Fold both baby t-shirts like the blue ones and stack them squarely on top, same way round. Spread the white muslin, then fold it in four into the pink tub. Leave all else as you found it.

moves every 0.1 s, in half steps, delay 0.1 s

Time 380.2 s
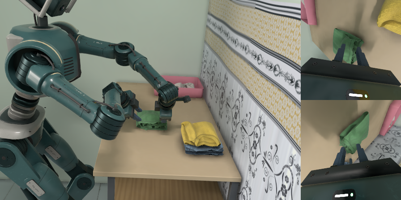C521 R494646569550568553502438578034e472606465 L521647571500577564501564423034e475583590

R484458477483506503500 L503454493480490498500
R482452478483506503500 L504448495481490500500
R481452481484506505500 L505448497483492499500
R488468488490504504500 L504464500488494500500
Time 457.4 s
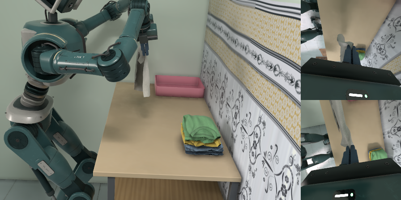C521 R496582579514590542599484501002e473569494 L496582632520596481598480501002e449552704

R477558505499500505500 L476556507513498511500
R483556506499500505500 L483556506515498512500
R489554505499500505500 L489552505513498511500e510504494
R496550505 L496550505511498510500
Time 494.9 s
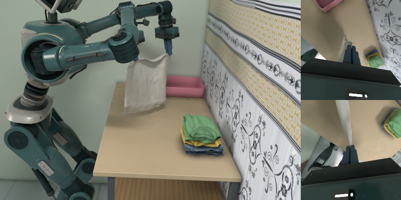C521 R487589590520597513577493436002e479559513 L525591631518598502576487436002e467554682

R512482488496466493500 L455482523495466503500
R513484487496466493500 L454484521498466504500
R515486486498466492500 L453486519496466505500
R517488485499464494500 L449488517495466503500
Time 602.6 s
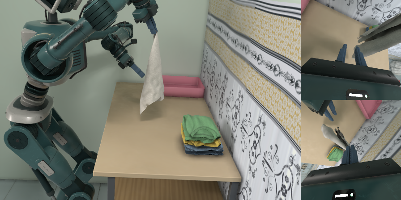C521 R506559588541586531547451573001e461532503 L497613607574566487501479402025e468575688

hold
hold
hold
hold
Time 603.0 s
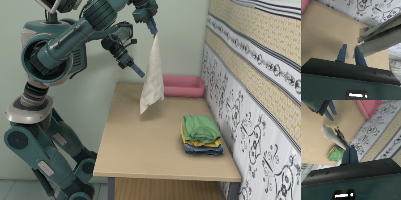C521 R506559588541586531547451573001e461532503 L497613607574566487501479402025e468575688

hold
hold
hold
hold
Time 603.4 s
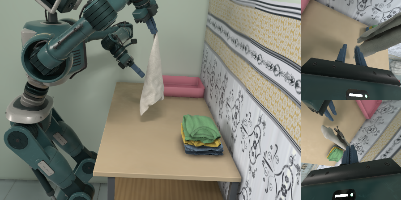C521 R506559588541586531547451573001e461532503 L497613607574566487501479402025e468575688

hold
hold
hold
L504500500503508498500
L508502498505516497500
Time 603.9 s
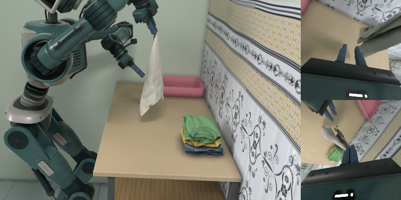C521 R506559588541586531547451573001e461532503 L497613607574566487501479402025e468575688

L511502498507520496500
L511502498508520498500
L511502495508520498500
L513504494508520498500
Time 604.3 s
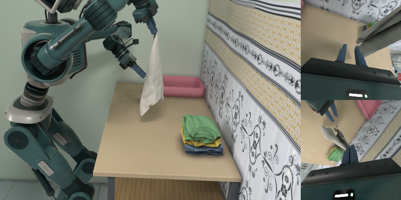C521 R506559588541586531547451573001e461532503 L499613606573565480488484402025e466575692

L516504495507520496500
L516504495507520496500
L516504495507522496500
L513502494508522498500
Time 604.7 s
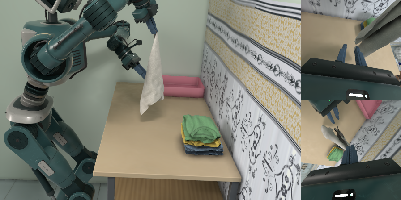C521 R506559588541586531547451573001e461532503 L502614605572564473473490404025e464575695

L514502496510520496500
L511502495507520496500
L510504496507520496500
L508502498508518498500
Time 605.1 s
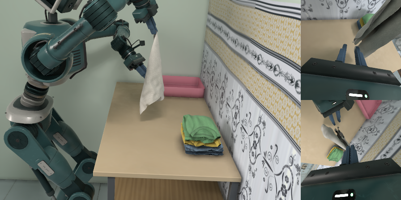C521 R506559588541586531547451573001e461532503 L504615604569564466459496409025e462574697

L506500499506512499500
hold
hold
hold
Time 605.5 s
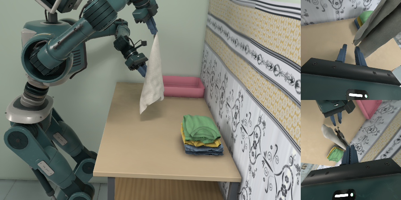C521 R506559588541586531547451573001e461532503 L506615604567565463451500413025e460573699

hold
hold
L506504499
L514506496
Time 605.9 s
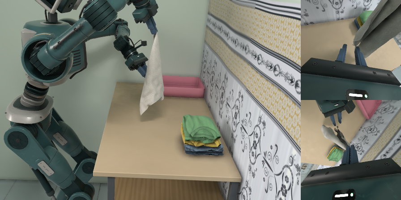C521 R506559588541586531547451573001e461532503 L506615604567565463451500413025e460573699

L517506494
L516506495
L514506496
L514506496
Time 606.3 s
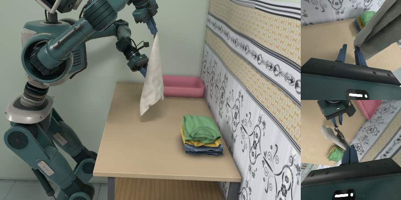C521 R506559588541586531547451573001e461532503 L509616603566565463451500413025e461574698

L511508495
L511508495
L510508494
L510508494
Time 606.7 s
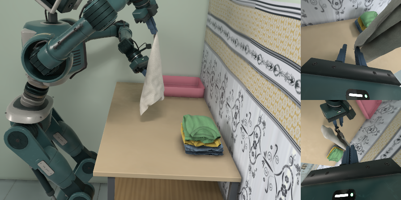C521 R506559588541586531547451573001e461532503 L511618602567565463451500413025e462575696

L509510495
L509510495
L506510494
L506508494
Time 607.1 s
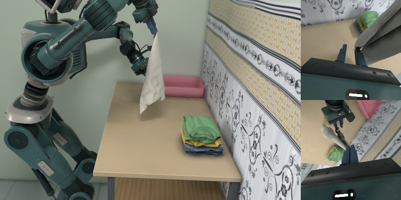C521 R506559588541586531547451573001e461532503 L513620601567565463451500413025e464576695

hold
L502502499
hold
hold
hold
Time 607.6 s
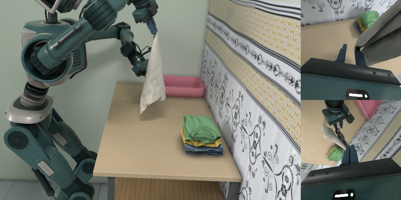C521 R506559588541586531547451573001e461532503 L514621600567565463451500413025e464577694

L499500498500500500494
L498500497500500500489
L500500496
L500500496500500500494
L500500496
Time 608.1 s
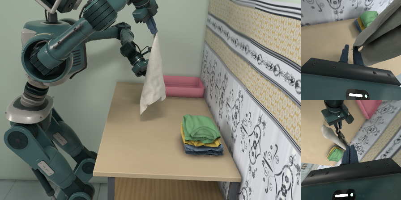C521 R506559588541586531547451573001e461532503 L514621600567565463451500413010e465577694

L500498496500500500497
L500498496
L500498496500500500495
L500500496
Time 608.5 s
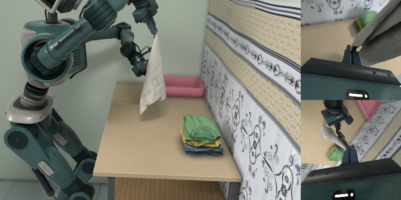C521 R506559588541586531547451573001e461532503 L514621599567565463451500413001e465577693

L500500496
hold
L499500498
hold
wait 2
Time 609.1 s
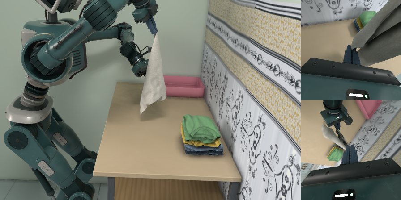C521 R506559588541586531547451573001e461532503 L514621598567565463451500413001e466577692

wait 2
R499498491502504503500 L495490515507500503500
R497498480506508506500 L492482529513502506500e488458512
R497498476507510507500 L489476535519502507500e487452513
R495500477506510510500 L489476535520502509500
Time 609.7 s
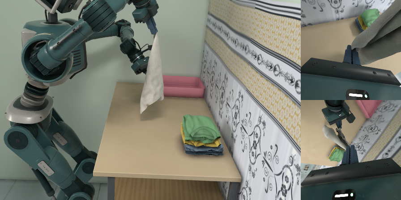C521 R506559586540586532551450570001e460533502 L513618602565568466450504413001e465573693

R496500479506510510500e491498485 L489476535520500509500
R495500480505510509500e490498483 L489476532517500508500
R492500479505512509500 L487476529519500507500
R493500481505510509500 L487476529519502507500
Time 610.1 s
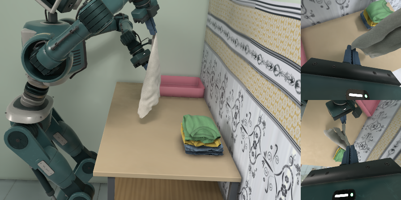C521 R505559581537587533559451564001e458533498 L510613608560576475449512415001e462565695

R493500481506510510500 L486476527519502507500
R493500481506510510500 L485476526520500509500
R493500481505510509500 L485474521520500509500
R492500484505510509500 L485474518517502508500
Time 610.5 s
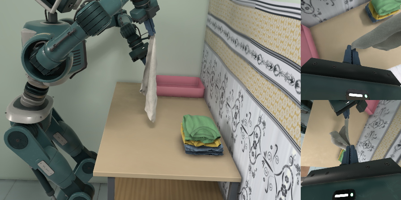C521 R503559577533588534567453558001e457535495 L507608614555582485447520417001e460559695

R492500486505512511500 L484472517511504510500
R490502487505512511500 L483472518507504512500
R489502486506512513500 L483470518504504514500
R489504486506512513500 L482468516504506514500
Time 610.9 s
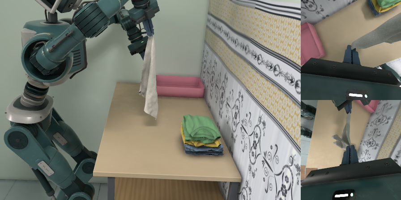C521 R501559574529589534574456550001e456536492 L504602618548587490444522420001e458555695

R489504486504512514500 L481466514502506515500
R487506487504512514500 L481466514501506513500
R485506488506512513500 L480468513503506512500
R484508489506512513500 L478468511504506514500
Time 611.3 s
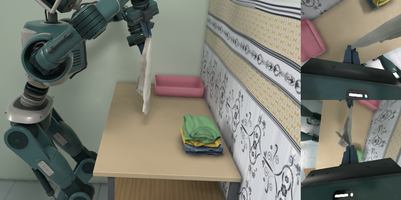C521 R498560571523591536583463541001e454537489 L499594621538592489438517424001e455552698

R484508489503512512500 L478472511504506514500
R484508489504512514500 L479476508502506515500
R485508491504512514500 L479482508502506515500
R485510491506512513500 L480484505503506512500
